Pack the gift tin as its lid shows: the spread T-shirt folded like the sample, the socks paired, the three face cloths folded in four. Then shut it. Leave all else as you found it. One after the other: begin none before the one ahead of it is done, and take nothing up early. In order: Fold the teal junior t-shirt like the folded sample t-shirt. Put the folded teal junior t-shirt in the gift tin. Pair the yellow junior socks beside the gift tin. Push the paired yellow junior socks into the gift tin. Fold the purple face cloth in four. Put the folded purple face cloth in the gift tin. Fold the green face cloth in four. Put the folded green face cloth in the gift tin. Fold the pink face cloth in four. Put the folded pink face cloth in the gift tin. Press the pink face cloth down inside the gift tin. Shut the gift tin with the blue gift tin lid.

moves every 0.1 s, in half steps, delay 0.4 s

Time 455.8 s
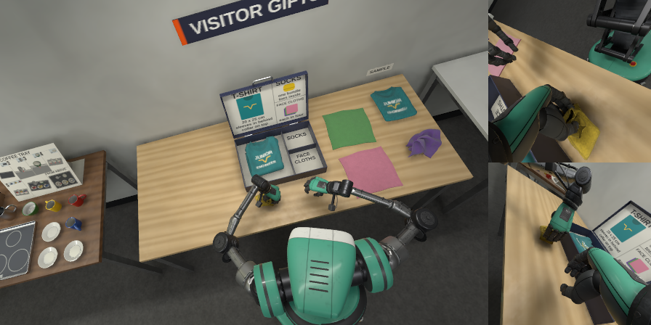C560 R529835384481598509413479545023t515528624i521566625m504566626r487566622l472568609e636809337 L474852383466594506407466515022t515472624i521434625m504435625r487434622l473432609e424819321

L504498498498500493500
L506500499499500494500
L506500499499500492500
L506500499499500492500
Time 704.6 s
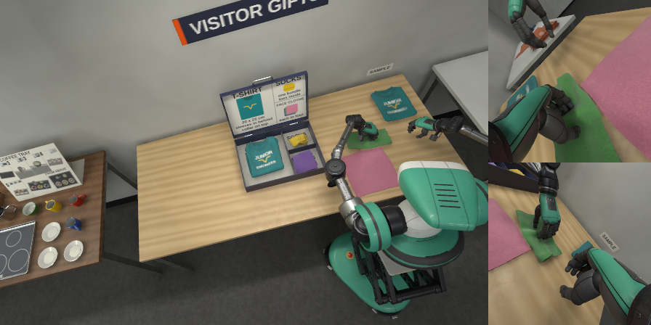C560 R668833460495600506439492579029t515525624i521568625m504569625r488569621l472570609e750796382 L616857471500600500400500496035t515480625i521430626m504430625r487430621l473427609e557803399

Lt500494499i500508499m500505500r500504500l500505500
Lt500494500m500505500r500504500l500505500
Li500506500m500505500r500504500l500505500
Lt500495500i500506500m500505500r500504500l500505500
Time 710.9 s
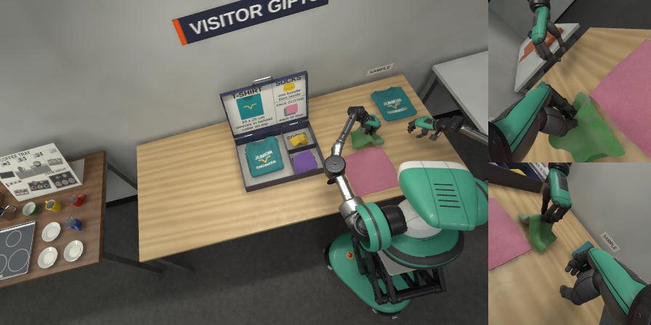C560 R668833460496600505439493579029t515525624i521568625m504569625r488569621l472570609e749796383 L616837471500600500400500495003t515466625i523449626m504448626r488452622l472451609e555792399

R490496497500496500500 L488460493500486500500e475476489
R487496497500494500500 L484464492500480500500e463476482
R481496495500494500500 L476470488500476500500
R475496492500494500500 L469472484498476499500
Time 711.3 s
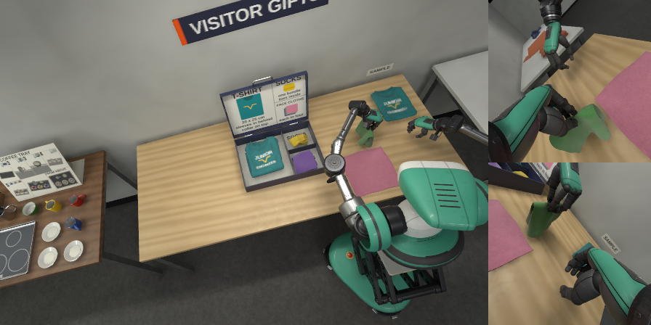C560 R667832459495600505437493577029t515525624i521568625m504569625r488569621l472570609e749796383 L615825470500600500400500492003t514466625i523449626m504448626r488452622l472451609e553787398

R469496490 L463472482498476499500
R465496489500496500500 L460472479500476500500
R462496489500494500500 L455476478500476500500
R461496488500494500500 L451478477500476500500
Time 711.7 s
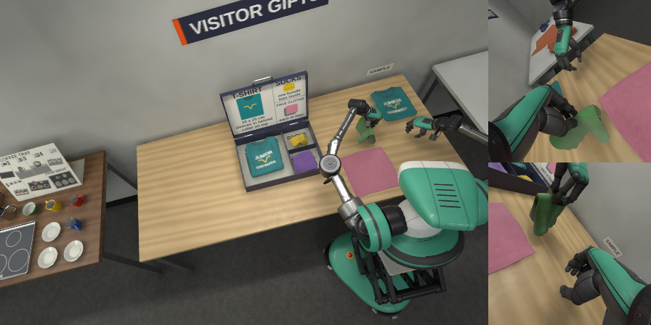C560 R664831458495600505434493575029t515525624i521568625m504569625r488569621l472570609e748797386 L611818468500600500403500477002t514466625i523449626m504448626r488452622l472451609e544783394

R458498488500494500500 L451480477500476500500e451482462
R458496488500494500500e483506527 L450482476499476502500
R458496488500494500500 L450484476497476500500
R458496488 L450486476498476499500t506464484
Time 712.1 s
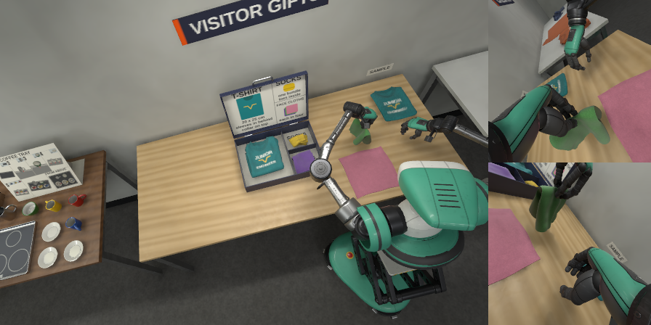C560 R656830456495600505431493572029t515525624i521568625m504569625r488569621l472570609e745800391 L602812464500600500408500460002t513466625i523449626m504448626r488452622l472451609e533781387

R458498488500496500500 L453488479500476500500
R459496489502494501500 L454492480500476500500
R462496492502494501500 L456494481500476500500
R462496492500494500500 L457494483499476502500
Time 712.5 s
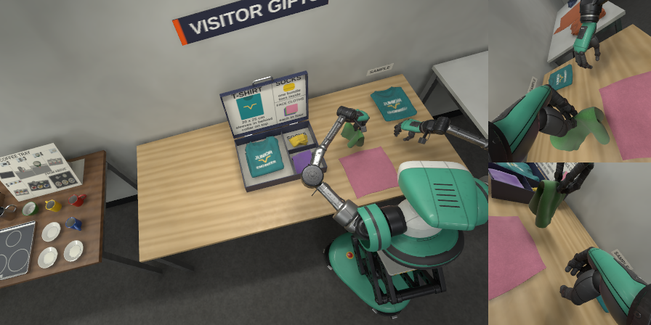C560 R647830454495600504428493569029t515525624i521568625m504569625r488569621l472570609e741802397 L591809459500600500417500445002t513466625i523450626m504448626r488452622l472451609e524778379

R462496492500494500500 L457494483499476502500e477492465
R461496491500494500500 L459496481500476500500e477490462
R461494491502494501500 L456496481500476500500
R461496491502494501500 L456498481500476500500
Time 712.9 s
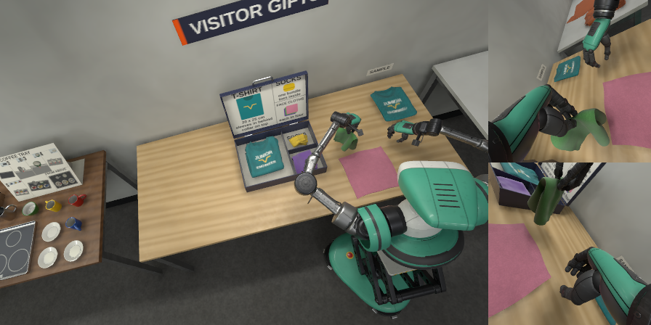C560 R639829452495600505426493566029t515525624i521568625m504569625r488569621l472570609e736804402 L581807455500600500428500431002t512466625i523450626m504447626r488452622l472451609e517778371

R460494492502494501500 L456494484500476500500
R459496489500494500500 L457496483499476502500r500502499
R459496489500494500500 L457496483499476502500
R458496491500494500500 L456496481500476500500
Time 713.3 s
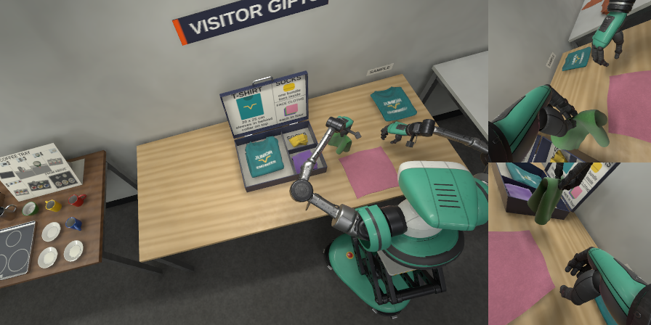C560 R631828450494600505423492563029t515525624i521568625m504569625r488569621l472570609e730805407 L572806451500600500441500419002t511466625i522450626m504447626r488451622l472451609e512777363

R458496491502494501500 L454496483500476500500
R458496491500494503500e469498518 L454498483500476500500
R458498491500494503500 L456498481500476500500
R456498490500494500500 L457498483499476502500
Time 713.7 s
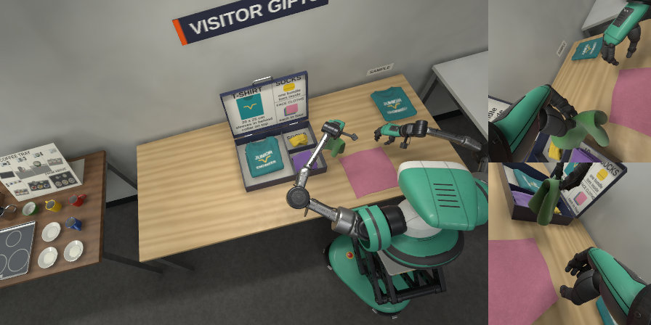C560 R622827448494600505420492559029t515525624i521568625m504569625r488569621l472570609e723807412 L563806447500600500457500410002t510466625i522451625m504447626r487451622l472451609e508778356

R456500490500494500500 L457498483499476502500
R456498490502492501500 L457500483500476500500
R455498488502492501500 L456502481500476500500
R455498488500492500500 L456504481500476500500
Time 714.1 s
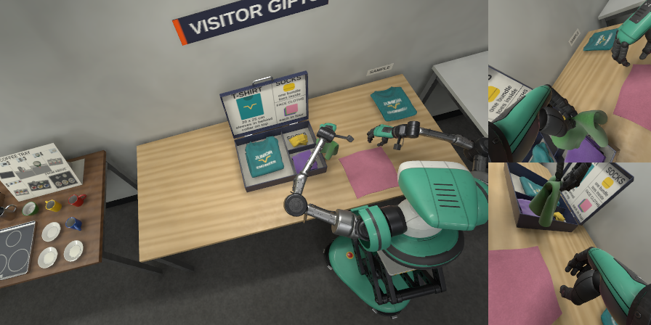C560 R613827446493600505417491556029t515525624i521568625m504569625r488569621l472570609e716807416 L553805444500600500473500404002t510466625i522451625m504447626r487451622l472451609e506779349

R454498490500494500500 L457506483500476500500
R451500490500494500500 L457508483500476500500e496504468
R451500490500492500500 L456512481499476502500
R452500489502492501500 L457512483499476502500
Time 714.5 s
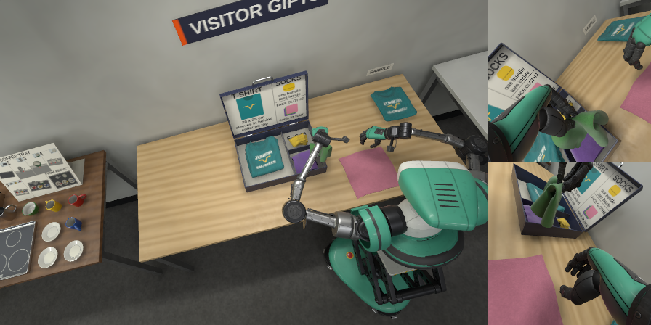C560 R603827444493600504414491551029t515525624i521568625m504569625r488569621l472570609e708807420 L544806440500600500491500400001t509466625i522451625m504447626r487451622l472451609e504781343

R459498489502494501500 L464512483500478500500
R465498492500494500500 L469510487500482500500
R474498494 L476508491500486500500
R483500496499498502500 L484506492500490500500
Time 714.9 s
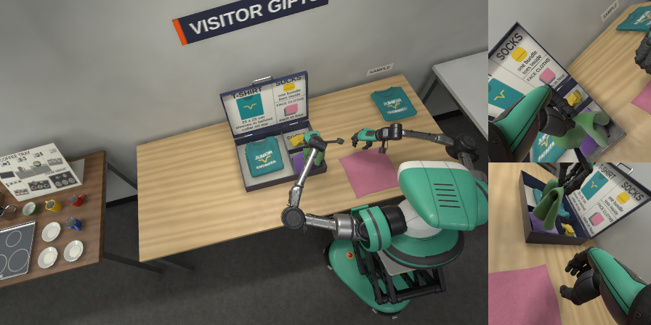C560 R593827442493600504412492546029t515525624i521568625m504569625r488569621l472570609e698807423 L534808436500600500509500400001t509466624i522452625m504447627r487451622l472451609e503782337

R491500498
L498498499
R500498500502500501500
hold
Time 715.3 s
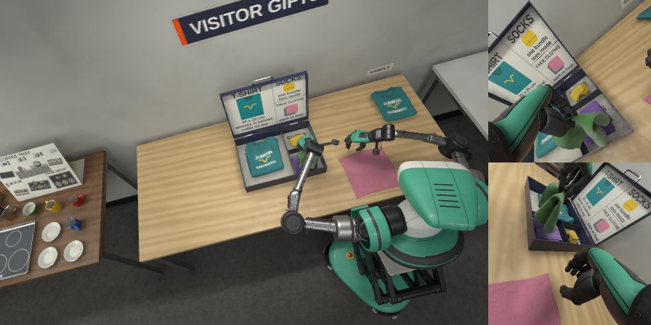C560 R586827440493600504410492543029t515525624i521568625m504569625r488569621l472570609e693807424 L528810434500600500521500402001t508465624i522452625m504447627r487451622l472451609e502784333

hold
hold
hold
hold
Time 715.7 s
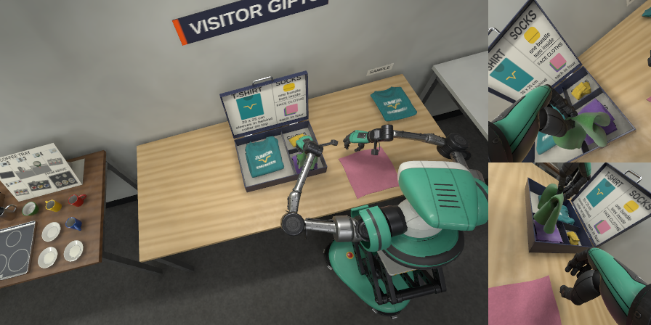C560 R585827440492600504410491543029t515525624i521568625m504569625r488569621l472570609e693808424 L528810433500600500522500402001t508465624i522452625m504447627r487451622l472451609e502784333

hold
hold
hold
hold
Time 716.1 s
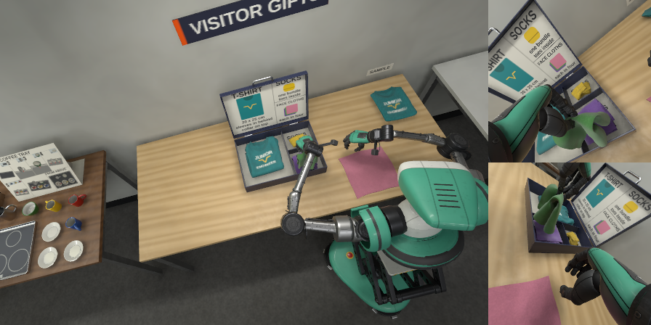C560 R585827440492600504410491543029t515525624i521568625m504569625r488569621l472570609e693808424 L528810433500600500522500402001t508465624i522452625m504447627r487451622l472451609e502784333

hold
hold
hold
hold
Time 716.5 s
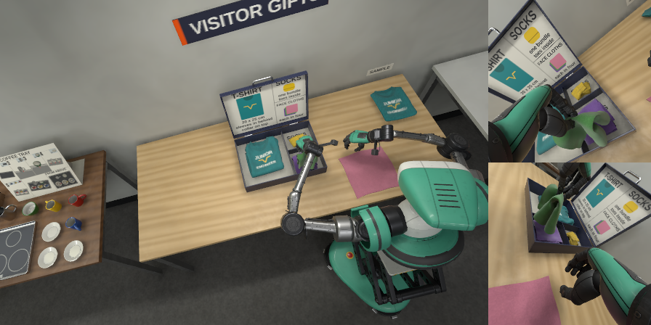C560 R585827440492600504410491543029t515525624i521568625m504569625r488569621l472570609e693808424 L528810433500600500522500402001t508465624i522452625m504447627r487451622l472451609e502784333

hold
hold
hold
hold
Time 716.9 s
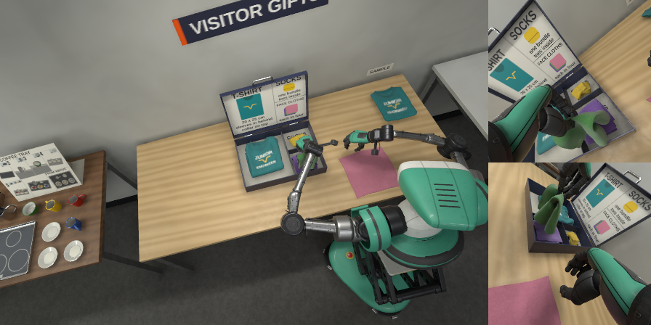C560 R585827440492600504410491543029t515525624i521568625m504569625r488569621l472570609e693808424 L528810433500600500522500402001t508465624i522452625m504447627r487451622l472451609e502784333

hold
hold
hold
L499502504
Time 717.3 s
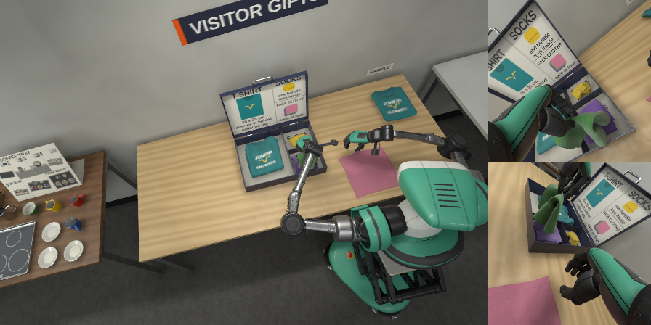C560 R585827440492600504410491543029t515525624i521568625m504569625r488569621l472570609e693808424 L528810433500600500522500402001t508465624i522452625m504447627r487451622l472451609e502784333

L498504512
L497508519
L495510522
L495514519
L497518513
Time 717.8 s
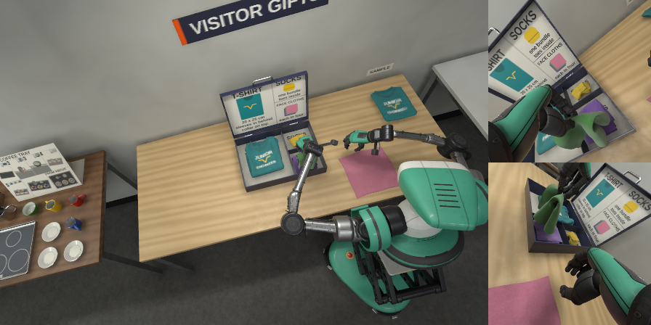C560 R585827440492600504410491543029t515525624i521568625m504569625r488569621l472570609e693808424 L528811434500600500522500402001t508465624i522452625m504447627r487451622l472451609e502784334

L499524507497500500500
L500528500
L501526498496500499500
L502522494494498498500
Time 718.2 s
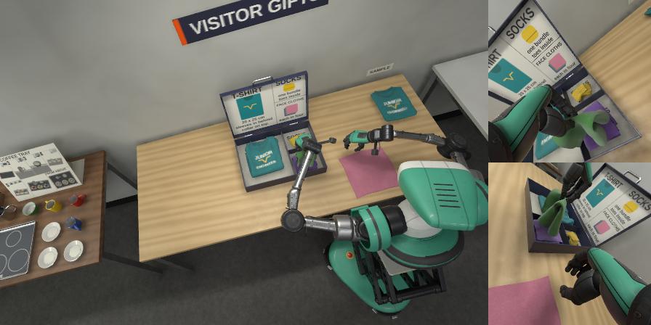C560 R585827440492600504410491543029t515525624i521568625m504569625r488569621l472570609e693808424 L527813438500600500522500402001t508465624i522452625m504447627r487451622l472451609e502784337

L503514487491500498500
L504508477491500498500
L506504471491500498500
L508504468491500498500
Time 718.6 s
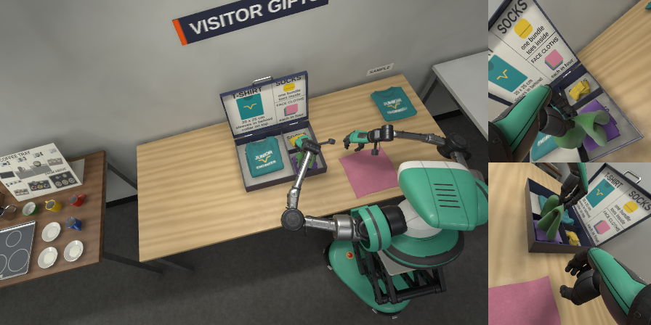C560 R585827440492600504410491543029t515525624i521568625m504569625r488569621l472570609e693808424 L527819438501600497521497402001t508466624i522452625m504447627r487451622l472451609e502785337

L508502468491500498500
L506502471493500499500
L503506481493500499500
L501512493
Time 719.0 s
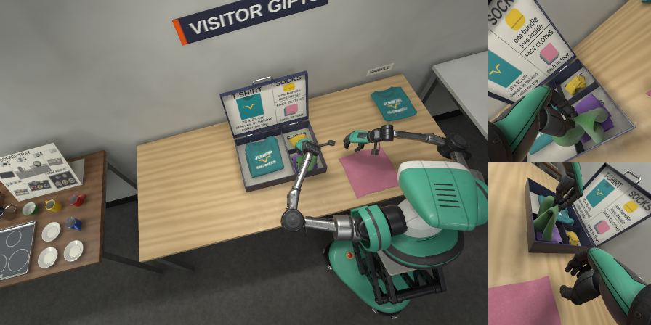C560 R585827440492600504410491543029t515525624i521568625m504569625r488569621l472570609e693808424 L528821433502600491521491403001t508466624i522452625m504447627r487451622l472451609e502786335

L500518500496500499500
L500520503496500499500
L500518503496500499500
L502514501
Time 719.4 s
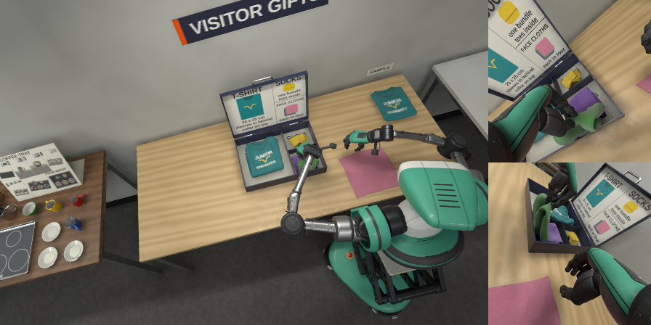C560 R585827440492600504410491543029t515525624i521568625m504569625r488569621l472570609e693808424 L529822428503599486521485403001t508466624i522452625m504447627r487451622l472451609e502786333

L500508500
hold
L500500500
hold
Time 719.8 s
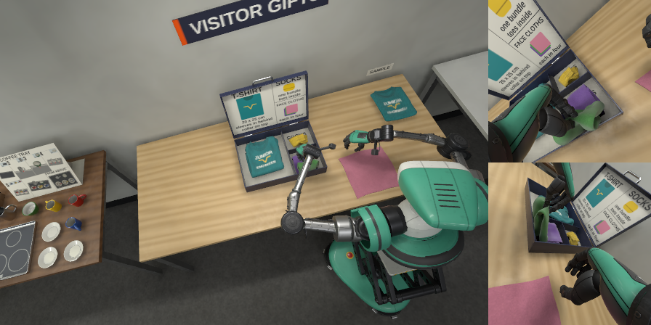C560 R585827440492600504410491543029t515525624i521568625m504569625r488569621l472570609e693808424 L529826428504598483521483404001t508466624i522452625m504447626r487451622l472451609e502787334

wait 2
L500502503
L499506507497498500500
L498512512496498499500e502492517
Re502492501 L496516515496498499500e503492515
L496518517496500499500
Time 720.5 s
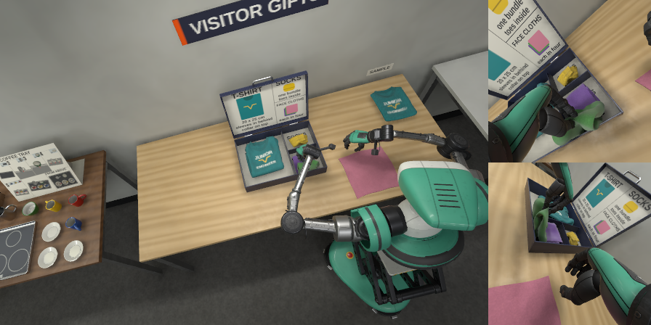C560 R585827440492600504410491543029t515525624i521568625m504569625r488569621l472570609e693808424 L529827429504598483521483404001t508466624i522452625m504447626r487451622l472451609e502787335

L496520520496500499500
L495520522494498498500
L495518522493498499500
L496518523493498499500
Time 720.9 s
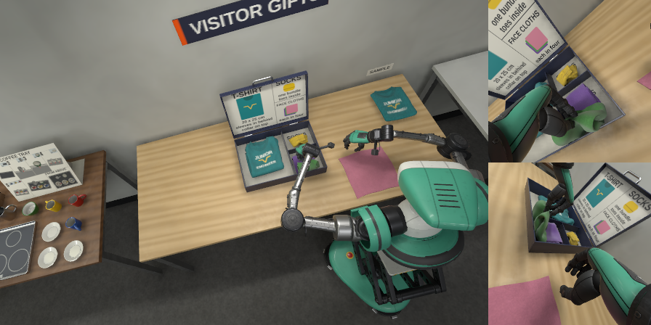C560 R585827440492600504410491543029t515525624i521568625m504569625r488569621l472570609e693807424 L528830431504598480522480405001t508466624i522452625m504447626r487451622l472451609e502786338

L496516523491496498500
L495516525490496497500
L494516526491498498500
L494516526491498498500
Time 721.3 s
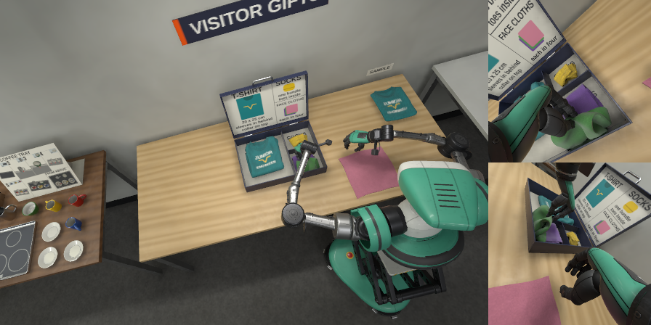C560 R585827440492600504410491543029t515525624i521568625m504569625r488569621l472570609e693807424 L527834436506597476523475406001t508466624i522453625m504447626r487451622l472451609e504785344

L494516526490498497500
L494514526488498498500
L494514526490496499500
L494514526491496498500
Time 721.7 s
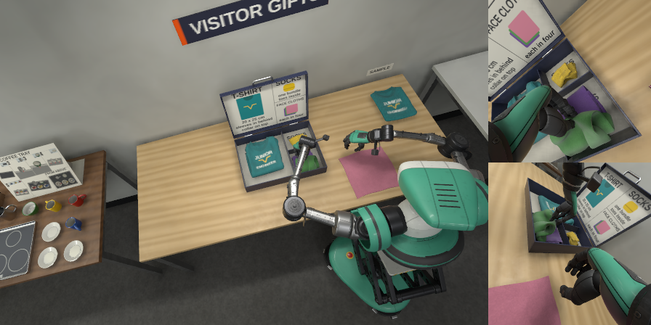C560 R585827440492600504410491543029t515525624i521568625m504569625r488569621l472570609e693807424 L526838441508595469524468408001t508466624i522453625m504447626r487451622l472451609e506785352

L495514525490498497500e519498537
L495510522491500498500e519494534
L496508517493498499500
L497506513496498499500
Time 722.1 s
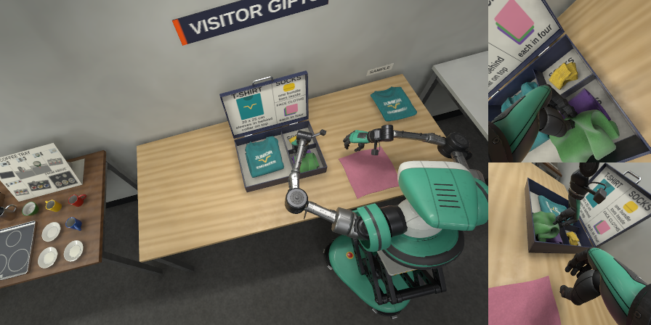C560 R585827440492600504410491543029t515525624i521568625m504569625r488569621l472570609e693807424 L525841446511592462525460412001t508466624i522453625m504447626r487452622l472451609e509786361

L499504510
L499500504498500499500
L499500502
L500500500
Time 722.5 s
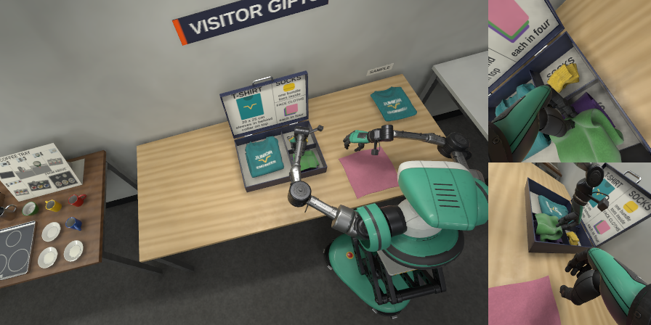C560 R585827440492600504410491543029t515525624i521568625m504569625r488569621l472570609e693807424 L524843450513589456525454415001t508466624i522453625m504447626r487452622l472451609e513785367

hold
hold
hold
L500492497502500501500
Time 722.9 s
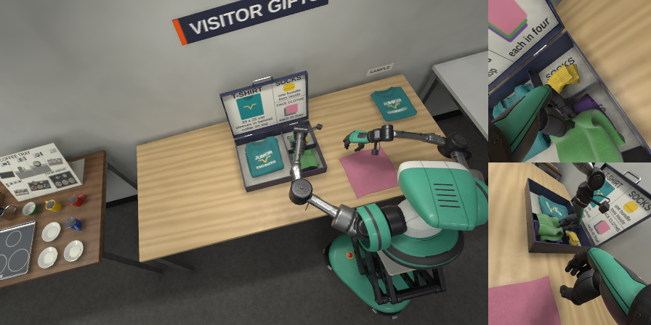C560 R585827440492600504410491543029t515525624i521568625m504569625r488569621l472570609e693807424 L524844451514588455525453415001t508466625i522453625m504447626r487452622l472451609e514785368

L501482496503502503500
L504472493506502502500
L505464488506502502500
L504460485509502502500
L506456484509504502500
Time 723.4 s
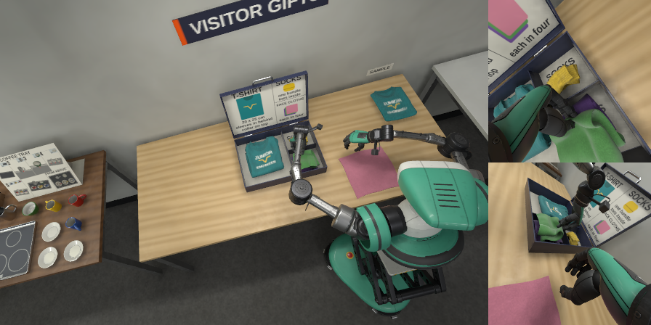C560 R585827440492600504410491543029t515525624i521568625m504569625r488569621l472570609e693807424 L524842451513589456525454415001t508466624i522453625m504447626r487452622l472451609e513785367

L507454482509504502500
L507454482509504502500
L507454480510502503500
L507452480513502503500e489486470
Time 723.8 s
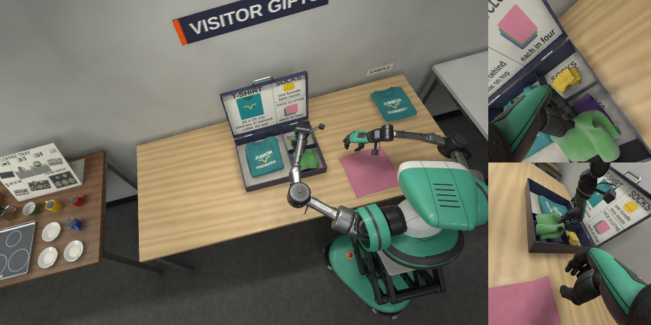C560 R585827440492600504410491543029t515525624i521568625m504569625r488569621l472570609e693807424 L525834448510592461524460412001t508466624i522453625m504447626r487452622l472451609e510783362

L508452478513502503500e488488467
L508452475512502502500e488490467
L507456472510502503500
L508456475512502502500
